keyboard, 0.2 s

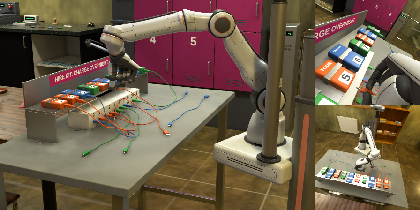R -181 456 1816, -17 98 7, 39 0 92, 0, tips 25 54 155, 26 82 157, 9 64 87, -14 62 78, -31 60 71. Base. Camera 1401, 0 28 96, 100 0 0

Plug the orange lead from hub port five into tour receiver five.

> middle 0 0 1 little 0 -1 1
